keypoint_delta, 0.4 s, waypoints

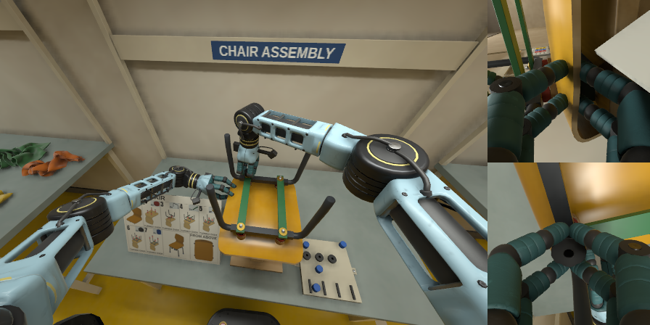R 17 445 408, 0 100 0, -35 0 -94, 0, tips 19 -7 129, 19 8 129, -19 8 129, -19 -7 129. L -48 523 380, 97 17 -19, -15 98 12, 1, tips 19 10 130, 19 -7 130, -19 -7 131, -19 11 130. Base. Camera 1502, 0 70 72, 100 0 0

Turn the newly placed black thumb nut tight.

R500499501517500506484499493t499491502i500509502m500508502r500491502 L499499500501497500500506501t500473482i500532479m500533478r501460464 B500500500
